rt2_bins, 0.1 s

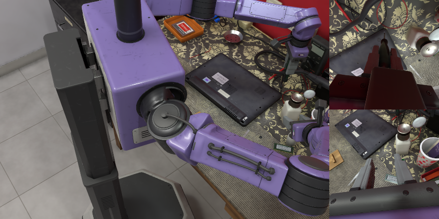R 512 -169 177, 20 79 -58, 97 -24 0, 42. L 637 52 162, 0 0 -100, -32 -95 1, 23. Base. Camera -107 -685 1096, 21 59 -78, 94 -34 -1

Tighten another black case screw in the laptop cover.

0 128 128 128 128 128 128 142 128 128 128 128 128 128 255 128 128 128
